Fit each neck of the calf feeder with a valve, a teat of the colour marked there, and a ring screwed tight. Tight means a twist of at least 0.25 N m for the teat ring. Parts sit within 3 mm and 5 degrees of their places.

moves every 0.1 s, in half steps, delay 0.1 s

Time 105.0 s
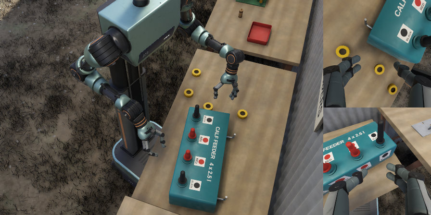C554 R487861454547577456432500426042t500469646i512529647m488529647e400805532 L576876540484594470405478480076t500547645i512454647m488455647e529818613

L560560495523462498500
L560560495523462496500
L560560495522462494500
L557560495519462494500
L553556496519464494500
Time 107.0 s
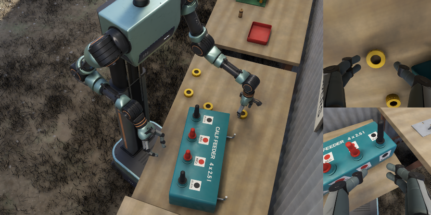C554 R487861454547577457432500426042t500469646i512529647m488529647e400805532 L605905538500600500436500423076t500547645i512454647m488454647e545818581

L495520507t500491500i500507500m500506500
L497528505t500498500i500501500m500501500
L497530503t500491499i500508499m500508499
L497526503t500497500i500503500m500503500
L497518500t500489500i500511500m500511500
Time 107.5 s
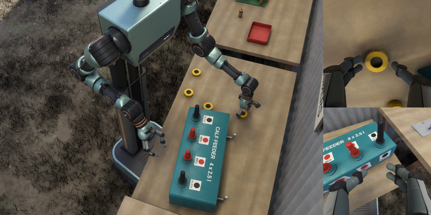C554 R487861454547577457432500426042t500469646i512529647m488529647e400805532 L604912539500600500436500423062t500539645i512460646m488460646e546818579

L499508499500498500500t500489500i500512500m500512500
Lt500493500i500508500m500508500
Lt500491498i500507499m500506499
Lt500480494i500513497m500512497
L499500501t500474491i500519495m500518495
hold
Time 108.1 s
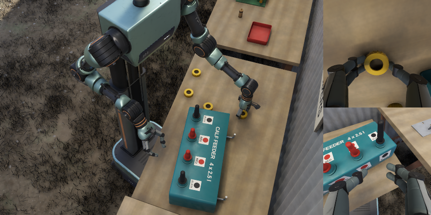C554 R487861454547577457432500426042t500469646i512529647m488529647e400805532 L604914539500600500437500422048t500532645i512467647m488468647e547817578

Lt500473492i500522495m500520495
hold
hold
L499486501
L500470500499498501500
L500448492500486500500
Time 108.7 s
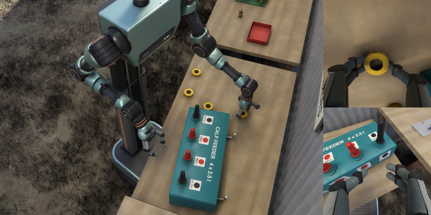C554 R487861454547577457432500426042t500469646i512529647m488529647e400805532 L604913538500600500437500422047t500531645i512467647m488468646e546817578

L504430480500472500500
L508422466500464500500
L511418455500460500500
L512418447500460500500
L512418447500460500500
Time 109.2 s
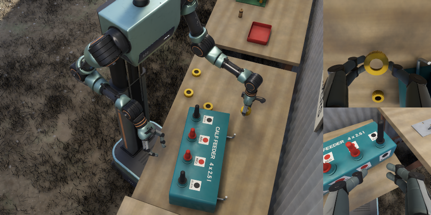C554 R487861454547577456432500426042t500469646i512529647m488529647e400805532 L606895532500600500459500409047t500531645i512467647m488468646e545818579

L513416448501460501500
L510418451500460503500
L511418450500460500500
L511418450500460500500
L510418451500460500500
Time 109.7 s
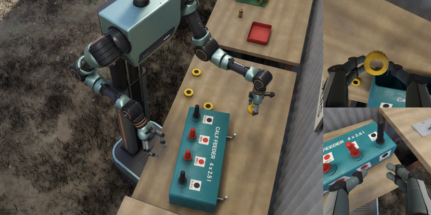C554 R487861454547577457432500426042t500469646i512529647m488529647e400805532 L610873517500600500497500400047t500531645i512467647m488468646e549814568

L510420451500460500500
L510424451500462500500
L510428457500466500500
L506446468500476500500
L504464480500484500500
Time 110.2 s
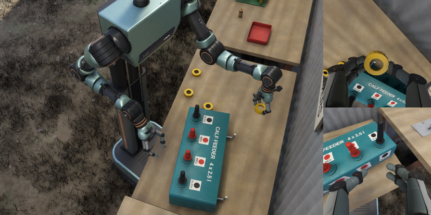C554 R487861454547577457432500426042t500469646i512529647m488529647e400805532 L613852504500600500532500405047t500531645i512467647m488468646e554807556

L500480492
L499494499500498500500
hold
hold
hold
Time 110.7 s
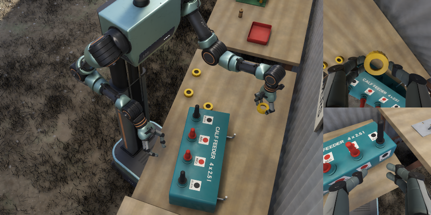C554 R487861454547577457432500426042t500469646i512529647m488529647e400805532 L614847501500600500539500408047t500531645i512467647m488468646e556805553

hold
L498498504
hold
L497498503
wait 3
B498498497
B492491489
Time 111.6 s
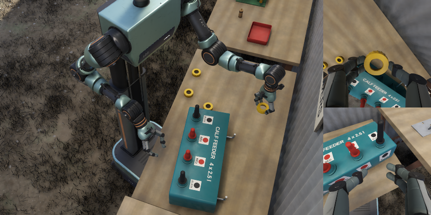C554 R487861454547577457432500426042t500469646i512529647m488529647e400805532 L614847501500600500539500408047t500531645i512467647m488468646e556805553

B483482478
B474473468
B466465458
B460459450
B457457447
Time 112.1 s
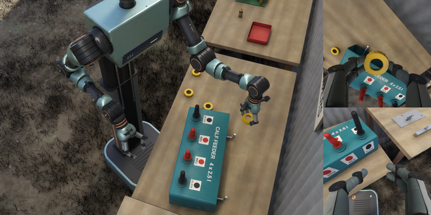C554 R457861452542577451424500435042t500469646i512529647m488529647e382804537 L589848483499600500528500404047t500531645i512467647m488468646e539805544

B455455444
B457457446
B459459449
B464464455
B471471463
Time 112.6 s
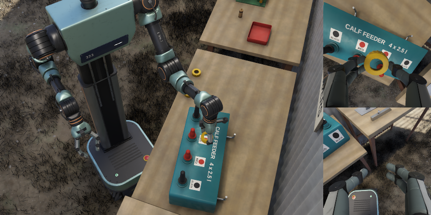C554 R403862455532577444413500451042t500469646i512529647m488529647e348805554 L538847460500600500508500400047t500531645i512467647m488468646e503805528

B480479473
B488487484
hold
L511506501500500503500
L507504499
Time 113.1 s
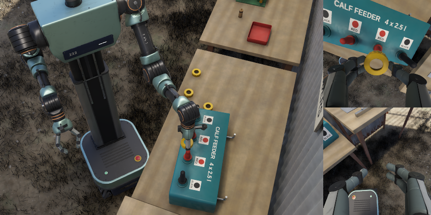C554 R385861459528576442410501457042t500469646i512529647m488529647e335805564 L520847454500600500501500400047t500531645i512467647m488468646e486805524

hold
hold
hold
hold
hold
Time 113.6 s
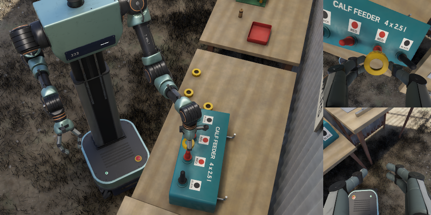C554 R385861459528576442410500457042t500469646i512529647m488529647e335805563 L520847454499600500502500400047t500531645i512467647m488468646e487805524

hold
hold
L499512501
L499526501
L497538500
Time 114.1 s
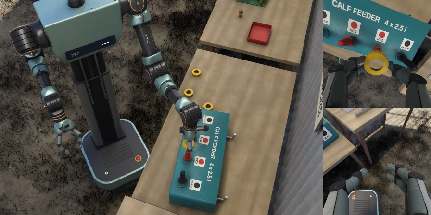C554 R386862459528577442410500457042t500469646i512529647m488529647e335805563 L521850454499600500502500400047t500531645i512467647m488468646e487805524

L500544500
L501548499
L501548499
L500550500
L499552501
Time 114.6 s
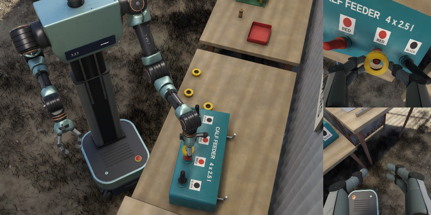C554 R386861459528577442410500457042t500469646i512529647m488529647e335805563 L521863453499600500502500400047t500531645i512467647m488468646e486805525

L499542501
L499532501499500499500
L499526501
L499526501
L499524501
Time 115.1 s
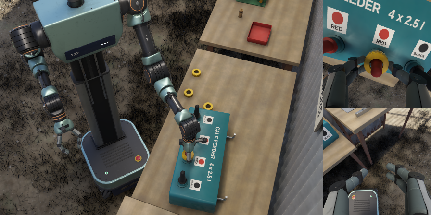C554 R386861459528577442410500457042t500469646i512529647m488529647e335805563 L521874453500600500502500400047t500531645i512467647m488468646e486805524

L500520503
L500512503
hold
hold
hold
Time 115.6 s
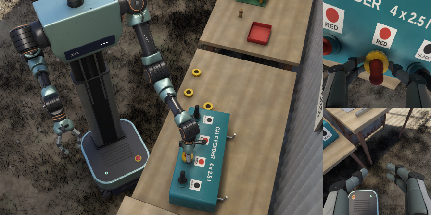C554 R385861459528576442410500457042t500469646i512529647m488529647e335805563 L521877453500600500502500400047t500531645i512467647m488468646e487804524

L501502501500544500500
L501502501500590500500
L501502501500606500500
L501502501499608499500
L501502501497606500500
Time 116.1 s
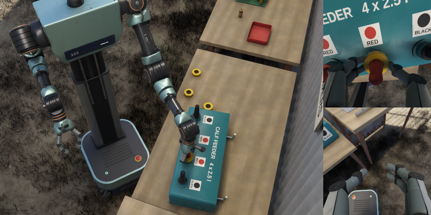C554 R385861459528577442410500457042t500469646i512529647m488529647e335805563 L520877453500600500443500418047t500531645i512467647m488468646e487804523

L501502499499608501500
L501502499500608500500
L501502499500608500500
L501502499500606500500
L500502497499608501500
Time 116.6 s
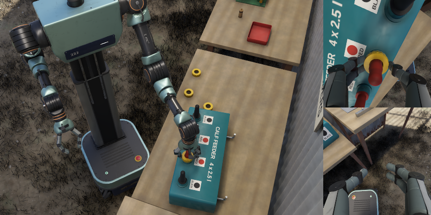C554 R385861459528576442410500457042t500469646i512529647m488529647e335805563 L521877454500600500400500504047t500531645i512467647m488468646e486804524

L500502497499608501500
L500502497500608500500
L499502499500608500500
L497502497500610500500
L497502497499608501500
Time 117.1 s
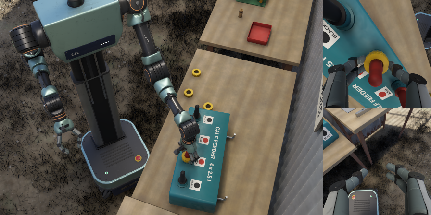C554 R386861459528576442410500457042t500469646i512529647m488529647e335805563 L521877454500600500450500587047t500531645i512468647m488468646e486805524

L497502497499606501500
L496502498500608500500
L496502498500608500500
L496502498500608500500
L497502500500608500500
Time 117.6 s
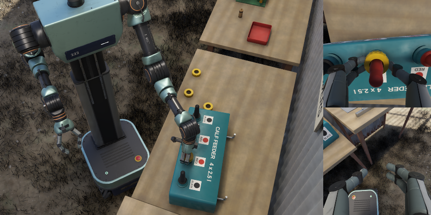C554 R386861459528577442410500457042t500469646i512529647m488529647e335805563 L521878454500600500546500589047t500532645i512468647m488469646e487805524

L497502500500608500500
L496502501500606500500
L496502501500608500500
L496502501500608500500
L496502501500610500500
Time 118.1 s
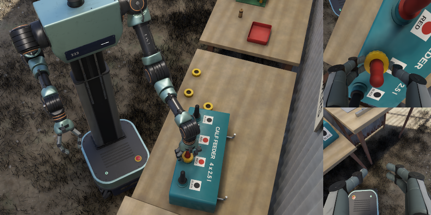C554 R386861459528577442410500457042t500469646i512529647m488529647e335805563 L521878453500600500600500509047t500531645i512468647m488468646e487805524

L497502503500608500500t500480494i500516496m500515497
L499502501500608500500t500493498i500506499m500505499
L499502501500602500500t500501500i500499500m500499500
L499502501500564500500t500502500i500498500m500498500
Lt500503500i500497500m500497500
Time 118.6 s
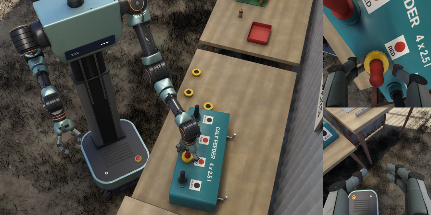C554 R385861459528577442410500457042t500469646i512529647m488529647e335805563 L521878453500600500566500425050t500533645i512466647m488467647e487804523

L500500503500504500500t500504500i500497500m500496500
L500500503500494500500t500505500i500496500m500495500
L498498504500456500500i500498500m500497500
L498496504500416500500m500499500
L498498504500400500500
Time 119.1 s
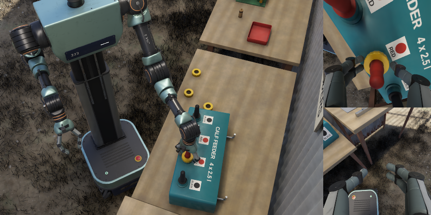C554 R386861459528577442410500457042t500469646i512529647m488529647e335805563 L521878453500600500578500438060t500539645i512462647m488462647e487804523

L500498503500394500500
L499498501500396500500
L499498501500394500500
L499498501500396500500
L499498501500396500500
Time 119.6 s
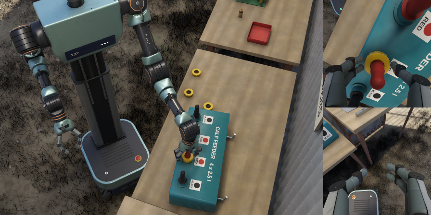C554 R386861459528577442410500457042t500469646i512529647m488529647e335805563 L521878454500600500595500531060t500539645i512462647m488462647e487805524

L499498501500396500500
L499498501500396500500
L499498501500394500500
L499498501500396500500
L499498501500394500500
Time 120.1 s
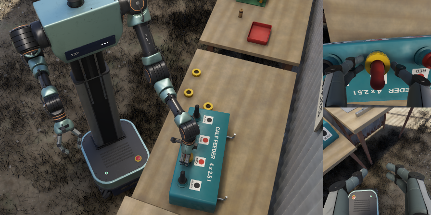C554 R386861459528577442410500457042t500469646i512529647m488529647e335805563 L521878453500600500527500596060t500539645i512462647m488462647e487805524

L497498503500394500500
L499498501500394500500
L499498501500396500500
L499496501500396500500
L500498503500396500500
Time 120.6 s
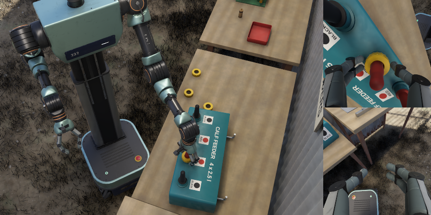C554 R386861459528577442410500457042t500469646i512529647m488529647e335805563 L521878453500600500434500575060t500539645i512462647m488462647e486804524

L500498503500394500500
L500498500500394500500
L500498500500394500500
L499498501500396500500
L500498503500394500500
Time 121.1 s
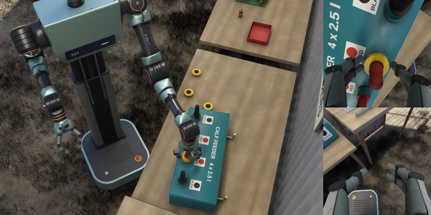C554 R386861459528577442410500457042t500469646i512529647m488529647e335805563 L521878453500600500401500486060t500539645i512462647m488462647e487804523

L500498503500396500500
L500498503500396500500
L499498501500396500500
L500498500500394500500
L501498501500404500500
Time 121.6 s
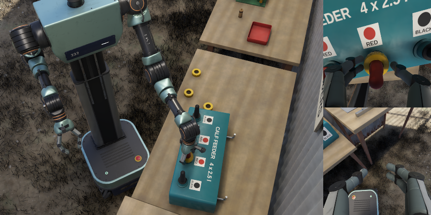C554 R386861459528577442410500457042t500469646i512529647m488529647e335805563 L521878453499600500458500409060t500539645i512462647m488462647e487804524

L500498503500440500500
L499498501500480500500
L499498501
hold
Lt500496500i500504500m500504500
L497496503t500488500i500512500m500512500
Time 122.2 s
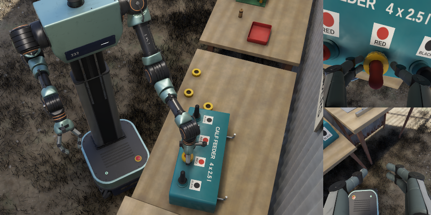C554 R386861459528577442410500457042t500469646i512529647m488529647e335805563 L521878453499600500493500400060t500539645i512462647m488462647e487804523

L496496504t500497500i500503500m500503500
Lt500490498i500508499m500508499
L497498503500506500500t500480494i500514496m500514496
L497498500500542500500t500474492i500519495m500519495
L497496500500582500500
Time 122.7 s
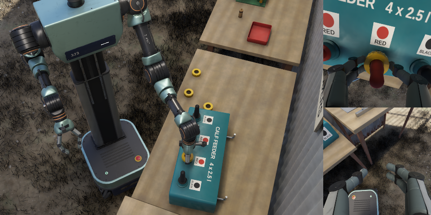C554 R386861459528577442410500457042t500469646i512529647m488529647e335805563 L521878453499600500487500401048t500533645i512468646m488469646e486805524

L497496503499602499500t500474491i500522494m500520495
L499496501499606499500t500474492
L497496500500606500500i500522495
L497496500500606500500
L497496500500604500500
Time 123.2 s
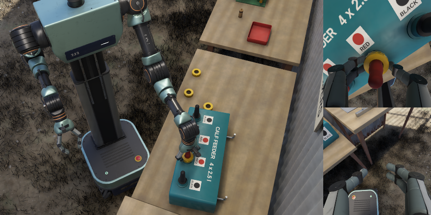C554 R386861459528577442410500457042t500469646i512529647m488529647e335805563 L520878454500600500412500453047t500532645i512467646m488468646e486805524

L497496500500604500500
L497496500499604501500
L497496500499606501500
L497496500499608501500
L496496498500604500500
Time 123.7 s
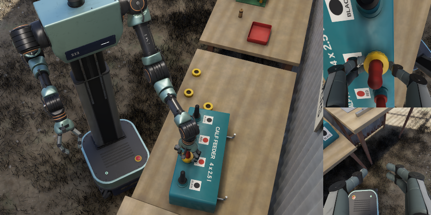C554 R386861459528577442410500457042t500469646i512529647m488529647e335805563 L521878454500600500413500548047t500531645i512467647m488468646e486805524

L496496498500604500500
L496496498499604501500
L496496498499604501500
L494496500500604500500
L494496500500604500500
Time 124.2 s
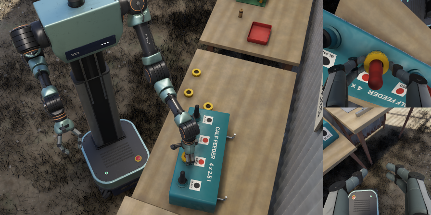C554 R386861459528577442410500457042t500469646i512529647m488529647e335805563 L521879454500600500491500600047t500532645i512468647m488468646e486805524

L494496500500606500500
L496496501500606500500
L496498501500604500500
L496498501500604500500
L496496501500604500500
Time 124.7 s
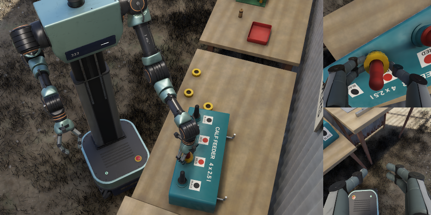C554 R386861459528577442410500457042t500469646i512529647m488529647e335805563 L521879454500600500579500561047t500532645i512468647m488469646e486805524

L496496501501604501500
L497498503501604501500
L497498503500604500500
L496496504500606500500t500480494i500516496m500515497
L497496503500606500500t500493499i500506499m500505499
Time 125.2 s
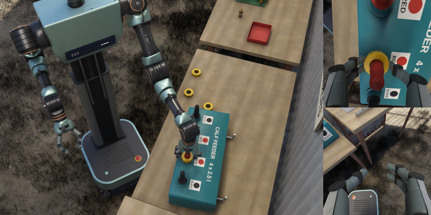C554 R386861459528577442410500457042t500469646i512529647m488529647e335805563 L521879453500600500595500468047t500532645i512468647m488469646e486804524

L498498504500598500500t500501500i500499500m500499500
L498496504500564500500t500502500i500498500m500498500
Lt500503500i500497500m500497500
Lt500503500i500496500m500496500
L500500500500492500500t500504500i500496500m500496500
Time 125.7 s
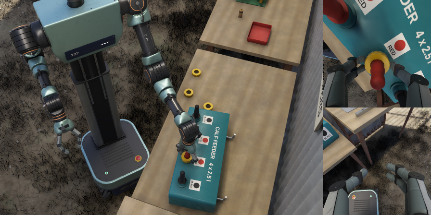C554 R385861459528577442410500457042t500469646i512529647m488529647e335805563 L521879454500600500562500422054t500536645i512465647m488466646e486805524

L500498500500456500500t500503500m500497500
L500498503500416500500m500498500
L498498504500398500500
L498498504500396500500
L499498501500396500500
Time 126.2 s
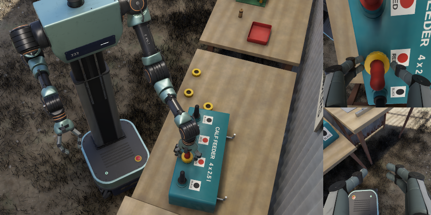C554 R386861459528577442410500457042t500469646i512529647m488529647e335805563 L521879454500600500596500472060t500539645i512462647m488463646e486804524

L499498501500394500500
L499498501500394500500
L498498504500394500500
L497498503500394500500
L499498501500396500500
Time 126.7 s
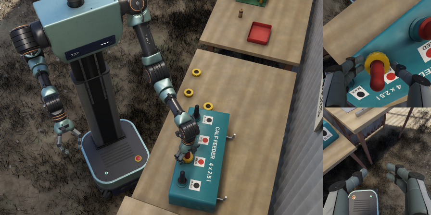C554 R386861459528577442410500457042t500469646i512529647m488529647e335805563 L520879454500600500575500566060t500539645i512462647m488463646e486805524

L499496501500398500500
L499496501500394500500
L499498501500392500500
L499498501500394500500
L499498501500394500500
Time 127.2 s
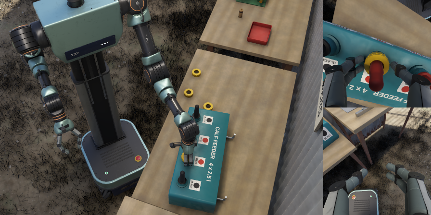C554 R386861459528577442410500457042t500469646i512529647m488529647e335805563 L520879454500600500486500599060t500539645i512462647m488463646e486805524

L499498501500398500500
L499498501500396500500
L500498500500394500500
L500498500500394500500
L500498500500396500500
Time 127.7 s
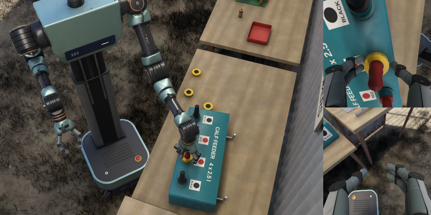C554 R386861459528577442410500457042t500469646i512529647m488529647e335805563 L520879453500600500410500543060t500539645i512462647m488463646e486805524

L500498503500398500500
L500498503500396500500
L500498503500396500500
L500498500500394500500
L499498501500394500500
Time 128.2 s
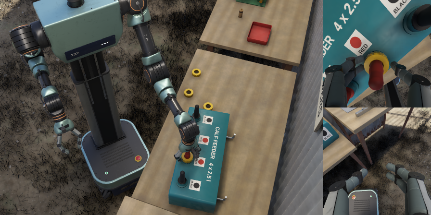C554 R386861459528577442410500457042t500469646i512529647m488529647e335805563 L520879453500600500414500449060t500539645i512462647m488463646e486805524

L500498503500394500500
L500498503500394500500
L500498503500404500500
L499498501500438500500
hold
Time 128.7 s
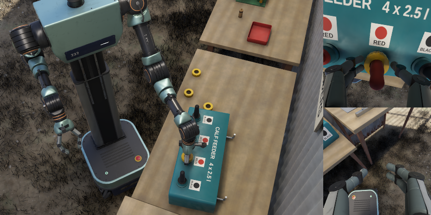C554 R386861459528577442410500457042t500469646i512529647m488529647e335805563 L521879453500600500490500400060t500539645i512462647m488463646e486805524

L499496501500496500500
hold
L500498503
Lt500496500i500504500m500504500
L500498503500502500500t500488500i500512500m500511500
L499498501500504500500t500494499i500505499m500505499
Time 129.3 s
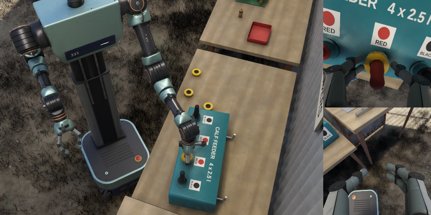C554 R386861459528577442410500457042t500469646i512529647m488529647e335805563 L521879453500600500494500400059t500539645i512463647m488463646e486805524

Lt500499500i500502500m500501500
L500498500500508500500t500491498i500507499m500507499
L499498501500544500500t500480495i500515497m500515497
L499498501500584500500t500473492i500521495m500521495
L499498501500600500500m500521495
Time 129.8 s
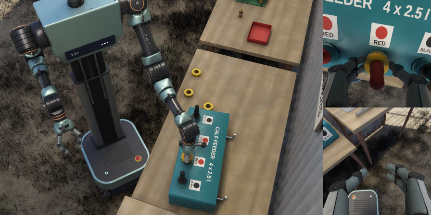C554 R386861459528577442410500457042t500469646i512529647m488529647e335805563 L521879453500600500479500402048t500533645i512468647m488468646e486804524

L499498501500604500500t500474491i500521494m500522494
L499498501500604500500
L499498501500606500500
L499498501499606501500
L499498501499606501500
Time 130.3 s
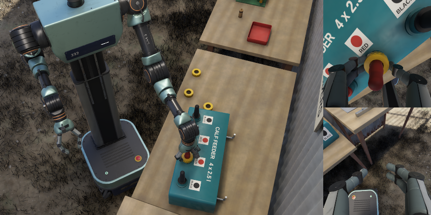C554 R386861459528577442410500457042t500469646i512529647m488529647e335805563 L520879453500600501408500462047t500532645i512469646m488468646e486804523

L499498501499604499500
L499498501500606500500
L499498501500604500500
L499498501499604501500
L499498501499604501500
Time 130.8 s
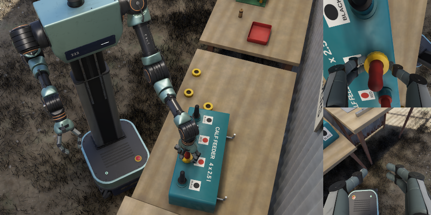C554 R386861459528577442410500457042t500469646i512529647m488529647e335805563 L520879454500600500418500557047t500532645i512469646m488468646e486805524

L499498501500604500500
L499498501500608500500
L499498501500606500500
L499498501500604500500
L499498501500606500500
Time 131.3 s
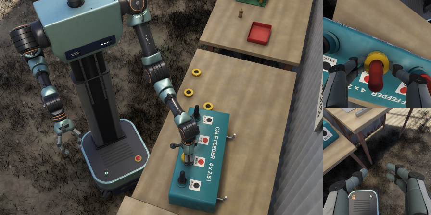C554 R386861459528577442410500457042t500469646i512529647m488529647e335805563 L521879454500600500502500600047t500532645i512469646m488468646e486805524

L499498501500606500500
L499498501500606500500
L499498501500606500500
L499498501500606500500
L499498501500606500500
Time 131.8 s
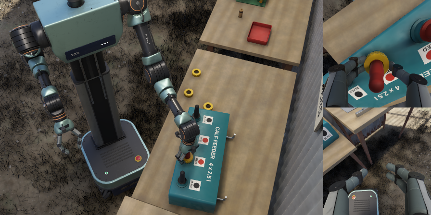C554 R386861459528577442410500457042t500469646i512529647m488529647e335805563 L521879454500600500585500553047t500532645i512469646m488468646e487805524

L499498501500604500500
L497498503500604500500
L497498503500596500500
L497498503500560500500
L497496503500522500500
